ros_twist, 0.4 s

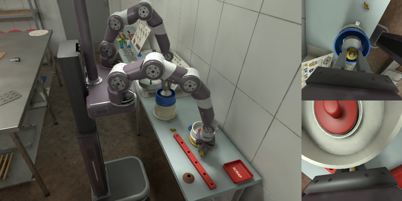R 467 -332 818, 6 14 -99, 89 -46 -1, 19. L 383 49 1024, 1 0 -100, -98 -18 -1, 32. Base. Camera -42 -945 1688, 25 77 -58, 95 -30 1

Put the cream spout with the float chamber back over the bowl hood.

right_twist: {linear: {x: 0.000, y: 0.000, z: 0.000}, angular: {x: 0.00, y: 0.00, z: 0.00}}
right_gripper: {position: 0.000}
left_twist: {linear: {x: 0.000, y: -0.001, z: -0.001}, angular: {x: 0.01, y: 0.00, z: -1.89}}
left_gripper: {position: 0.020}
cmd_vel: {linear: {x: 0.000, y: 0.000}, angular: {z: 0.000}}
